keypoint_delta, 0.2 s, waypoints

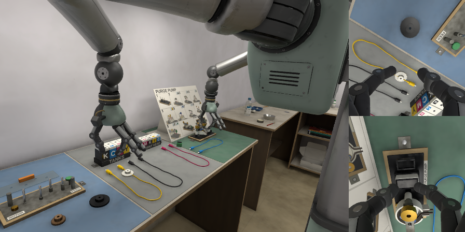R 221 365 1192, -1 100 0, 77 1 -64, 23, tips 0 -22 145, 23 103 129, 0 19 147, -23 102 129. L -179 281 596, 0 100 1, -98 0 19, 33, tips 0 26 145, 23 -103 129, 0 -25 147, -23 -101 130. Base. Camera 427, 2 26 97, 100 -7 0

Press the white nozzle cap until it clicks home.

R500500500506500495494500505t500504500i500500500m500495500r500500500 L500500500495500501504500499t500500500m500500500r500498498 B500500500
